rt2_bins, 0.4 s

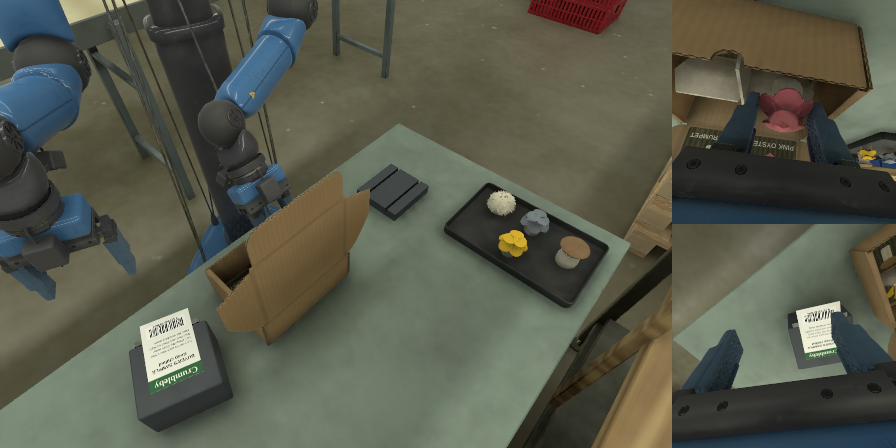R 504 -236 1021, 0 0 -100, 0 100 0, 94. L 444 50 900, 51 23 -83, -41 91 0, 50. Base. Camera 907 -26 1476, -60 23 -77, 38 93 -2

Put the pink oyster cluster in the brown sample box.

0 128 128 128 128 128 128 0 128 128 100 128 128 128 122 128 128 128
